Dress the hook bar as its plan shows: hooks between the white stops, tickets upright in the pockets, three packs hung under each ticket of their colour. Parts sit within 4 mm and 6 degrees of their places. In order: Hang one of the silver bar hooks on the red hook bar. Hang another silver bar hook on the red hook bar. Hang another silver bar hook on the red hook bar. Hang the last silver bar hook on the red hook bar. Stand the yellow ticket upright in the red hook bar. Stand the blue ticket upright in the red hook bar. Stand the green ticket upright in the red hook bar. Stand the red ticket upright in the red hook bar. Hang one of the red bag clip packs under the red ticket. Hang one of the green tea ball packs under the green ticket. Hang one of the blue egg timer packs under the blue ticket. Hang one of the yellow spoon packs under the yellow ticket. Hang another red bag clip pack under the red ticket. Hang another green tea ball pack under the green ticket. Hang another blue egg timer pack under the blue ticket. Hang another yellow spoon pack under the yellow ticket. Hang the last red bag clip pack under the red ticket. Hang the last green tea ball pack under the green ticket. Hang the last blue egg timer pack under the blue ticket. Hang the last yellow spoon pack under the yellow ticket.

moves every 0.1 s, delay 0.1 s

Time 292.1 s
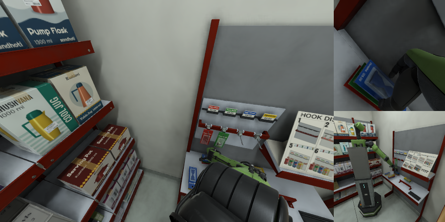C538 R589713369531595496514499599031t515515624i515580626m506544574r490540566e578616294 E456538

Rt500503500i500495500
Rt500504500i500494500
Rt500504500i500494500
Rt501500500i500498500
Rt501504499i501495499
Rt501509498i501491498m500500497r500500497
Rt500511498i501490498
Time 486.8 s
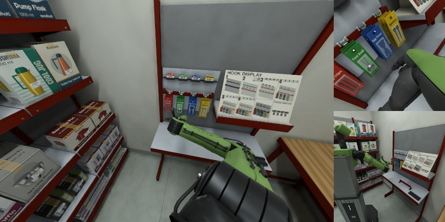C538 R514624390458554573591521536072t515488623i516605624m506544574r490540566e574606312 E456538

hold
hold
hold
hold
hold
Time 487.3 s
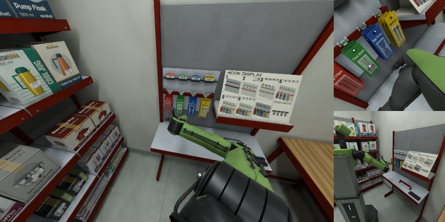C538 R514624390458554573591521536072t515488623i516605624m506544574r490540566e574606312 E456538

hold
hold
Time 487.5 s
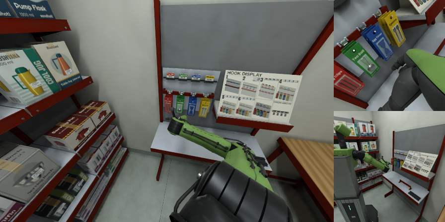C538 R514624390458554573591521536072t515488623i516605624m506544574r490540566e574606312 E456538

hold
hold
hold
hold
hold
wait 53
done
